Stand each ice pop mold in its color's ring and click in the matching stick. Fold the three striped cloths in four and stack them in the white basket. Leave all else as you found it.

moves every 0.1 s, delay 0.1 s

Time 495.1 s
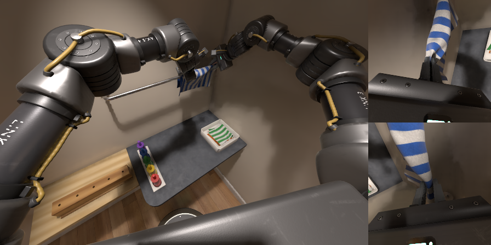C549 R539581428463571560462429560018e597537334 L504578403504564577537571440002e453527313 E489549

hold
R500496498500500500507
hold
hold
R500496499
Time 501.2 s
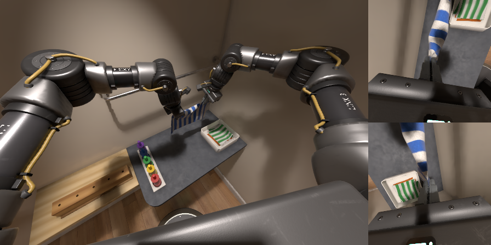C549 R527618389476594523450467580002e593541337 L490617366509590543549533420002e430537317 E489549

R485526497498500499500e483510506 L485527497496499500500
R485526497497500499500 L485527497496499500500
R485527497497500499500 L485527497497500500500
R485527497498499499500 L485527497497500500500e488521500
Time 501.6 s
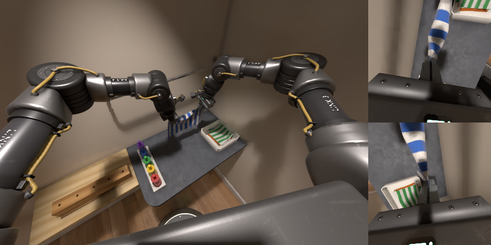C549 R521629388477595519449471581002e586546339 L484628365509592538550529419002e425544317 E489549

R486527497498500499500 L485527497497500500500e488522500
R486527497498500499500 L486527497497499500500
R486527497498500499500 L486526498498499500500
R486527497498500500500 L486526498498499500500
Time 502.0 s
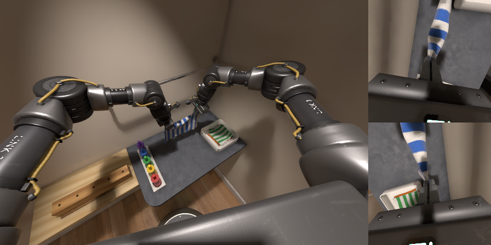C549 R516640387478596517449474582002e579553341 L479639364508594534551526418002e421552317 E489549

R489521498498500500500 L489521498498500500500
R492515499 L492515498498500500500
R496507499 L496508498
hold
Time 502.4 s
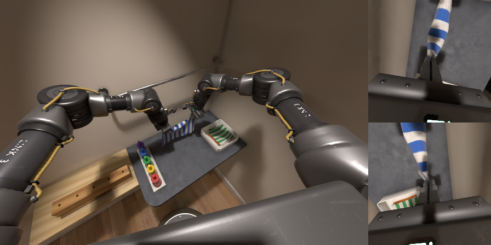C549 R512648386479597514449476583002e573559342 L475647363508594532551524417002e418558316 E489549

hold
hold
hold
hold
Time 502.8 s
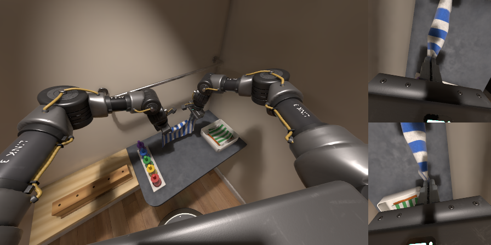C549 R511648386479597515449476582002e572559342 L474647363508594532551524417002e418559316 E489549

hold
R501499499
hold
L500500500
